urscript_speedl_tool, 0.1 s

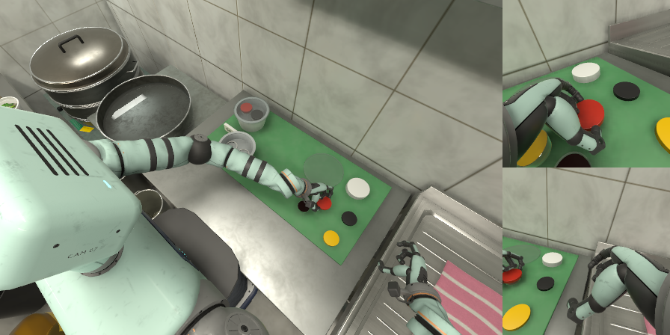R 348 651 102, -27 80 53, 78 -14 61, 40, tips 13 3 97, 13 75 97, 5 37 63. L 238 777 287, 39 82 -42, -74 0 -68, 32, tips 14 -9 92, 13 -69 92, 5 -37 58. Base. Camera 803, -2 87 49, 100 3 0

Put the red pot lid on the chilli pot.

speedl(in_tool([0.000, 0.000, 0.000, 0.00, 0.00, 0.00]), a=5) # right
rq_move(128) # right
set_thumb([0.000, 0.000, 0.000]) # right
set_index([0.000, 0.000, 0.000]) # right
set_middle([0.000, 0.000, 0.000]) # right
speedl(in_tool([0.000, 0.000, 0.000, 0.00, 0.00, 0.00]), a=5) # left
rq_move(150) # left
set_thumb([0.010, 0.016, 0.010]) # left
set_index([0.000, -0.016, 0.011]) # left
set_middle([0.000, 0.000, 0.000]) # left
set_base([0.000, 0.000, 0.00])
